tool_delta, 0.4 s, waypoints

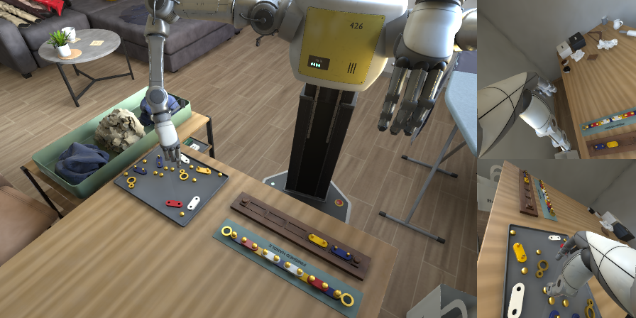R -239 777 784, 0 100 0, 33 0 -94, 36, tips 13 15 134, 16 86 135, 7 47 80, -11 43 71. L 252 281 412, 0 100 0, 37 0 93, 104, tips 9 10 133, 25 -112 135, 6 -113 135, -11 -113 131. Base. Camera 863, -1 71 71, 100 1 0

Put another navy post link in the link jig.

R438422520500500516499t500500500i500500500m500500499r500500500 L500500500500500500500 B500500500
